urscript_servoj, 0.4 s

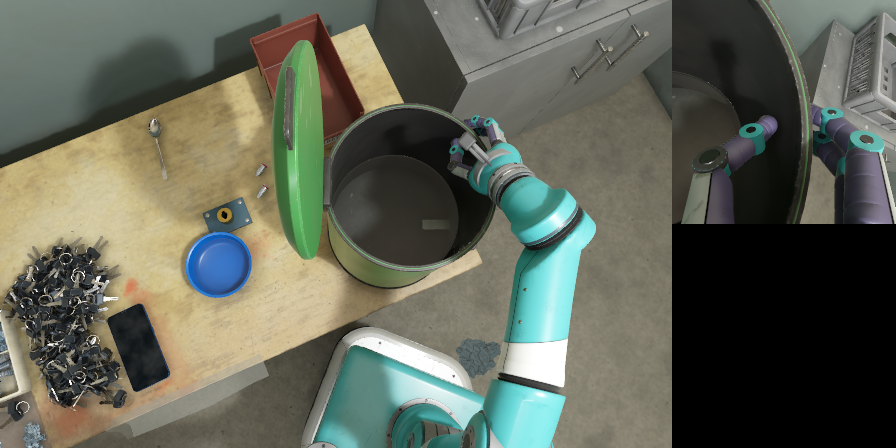R joints -8 7 84 18 57 -7, 522 159 321, 58 50 -65, 82 -37 44, 13, tips 0 -12 122, 10 18 123, -10 13 123. Torso joints 402. Camera 197 234 1041, 18 8 -98, 37 -93 0
servoj([-0.1367, 0.1307, 1.4724, 0.3228, 0.9924, -0.1189])
rq_move(223)
set_thumb([0.000, -0.012, 0.122])
set_index([0.010, 0.018, 0.123])
set_middle([-0.010, 0.013, 0.123])
set_torso([0.402])

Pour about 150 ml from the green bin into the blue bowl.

rq_move(249)
set_thumb([0.000, -0.004, 0.122])
set_index([0.010, 0.018, 0.124])
set_middle([-0.010, 0.005, 0.123])
